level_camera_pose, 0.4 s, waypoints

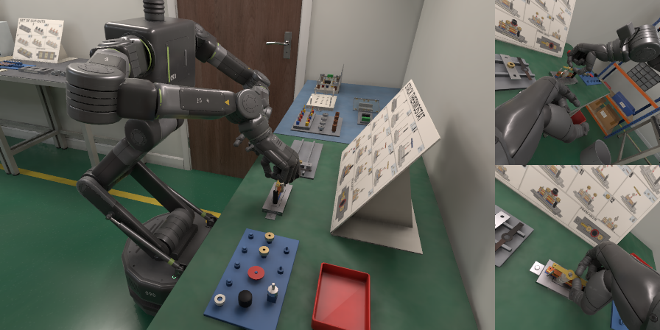R 90 440 678, -2 100 5, 94 4 -34, 0, tips 17 35 106, 19 55 108, 6 44 68, -10 41 61, -21 40 55. L -7 421 850, -67 21 -72, -73 0 68, 19, tips 15 -23 125, 15 -71 125, 6 -44 74, -10 -40 66, -21 -39 60. Base. Camera 491, 1 50 87, 100 -1 0
R522610420498600505594504466000t500500500i500500500m500500500r500500500l500500500 L498605462433521428427500568019t500500500i500500500m500500500r500500500l500500500 B500500500

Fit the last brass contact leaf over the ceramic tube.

R522611420498600505594504467000i501497498r500499501 L498605463433521428427500568020i499500500m500500501r500499500 B499500500
